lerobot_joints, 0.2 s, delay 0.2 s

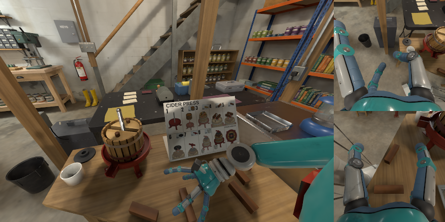R joints -10 46 -40 103 89 -27 60, 264 -188 834, 32 75 -57, 50 -65 -57, 126, tips 0 -72 123, 73 0 123, 0 91 112, -91 0 112. L joints 14 15 27 124 41 -93 113, 478 370 1130, 76 -28 -59, 14 -81 57, 27, tips 0 20 123, 96 0 109, 0 -21 123, -96 0 109. Torso joints 612. Base. Head -36 30. Camera 149 -53 1231, 70 -51 -50, -59 -81 0
{"right_j1.pos": -10.1, "right_j2.pos": 45.8, "right_j3.pos": -40.1, "right_j4.pos": 103.1, "right_j5.pos": 89.0, "right_j6.pos": -26.7, "right_j7.pos": 59.5, "right_grip.pos": 100, "right_thumb_x.pos": 0.0, "right_thumb_y.pos": -72.5, "right_thumb_z.pos": 122.9, "right_index_x.pos": 72.7, "right_index_y.pos": 0.0, "right_index_z.pos": 123.1, "right_middle_x.pos": 0.0, "right_middle_y.pos": 91.3, "right_middle_z.pos": 112.3, "right_ring_x.pos": -91.3, "right_ring_y.pos": 0.0, "right_ring_z.pos": 111.8, "left_j1.pos": 13.8, "left_j2.pos": 14.7, "left_j3.pos": 26.6, "left_j4.pos": 123.9, "left_j5.pos": 40.7, "left_j6.pos": -93.3, "left_j7.pos": 113.2, "left_grip.pos": 22, "left_thumb_x.pos": 0.0, "left_thumb_y.pos": 20.0, "left_thumb_z.pos": 123.0, "left_index_x.pos": 96.0, "left_index_y.pos": 0.0, "left_index_z.pos": 108.7, "left_middle_x.pos": 0.0, "left_middle_y.pos": -20.6, "left_middle_z.pos": 123.5, "left_ring_x.pos": -95.9, "left_ring_y.pos": 0.0, "left_ring_z.pos": 108.7, "t1.pos": 611.8, "forward.pos": 0.0, "left.pos": 0.0, "turn_left.pos": 0.0, "pan.pos": -36.0, "tilt.pos": 30.0}

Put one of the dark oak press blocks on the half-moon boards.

{"right_j1.pos": -9.7, "right_j2.pos": 40.2, "right_j3.pos": -39.8, "right_j4.pos": 93.8, "right_j5.pos": 95.1, "right_j6.pos": -28.1, "right_j7.pos": 48.0, "right_grip.pos": 100, "right_thumb_x.pos": 0.0, "right_thumb_y.pos": -72.4, "right_thumb_z.pos": 123.0, "right_index_x.pos": 72.4, "right_index_y.pos": 0.0, "right_index_z.pos": 123.0, "right_middle_x.pos": 0.0, "right_middle_y.pos": 91.6, "right_middle_z.pos": 112.0, "right_ring_x.pos": -91.2, "right_ring_y.pos": 0.0, "right_ring_z.pos": 111.8, "left_j1.pos": 13.8, "left_j2.pos": 14.7, "left_j3.pos": 26.6, "left_j4.pos": 123.9, "left_j5.pos": 40.7, "left_j6.pos": -93.3, "left_j7.pos": 113.2, "left_grip.pos": 22, "left_thumb_x.pos": 0.0, "left_thumb_y.pos": 19.4, "left_thumb_z.pos": 123.2, "left_index_x.pos": 95.6, "left_index_y.pos": 0.0, "left_index_z.pos": 108.6, "left_middle_x.pos": 0.0, "left_middle_y.pos": -20.8, "left_middle_z.pos": 123.1, "left_ring_x.pos": -95.6, "left_ring_y.pos": 0.0, "left_ring_z.pos": 108.6, "t1.pos": 611.8, "forward.pos": -0.2, "left.pos": 0.0, "turn_left.pos": 0.0, "pan.pos": -35.9, "tilt.pos": 30.0}
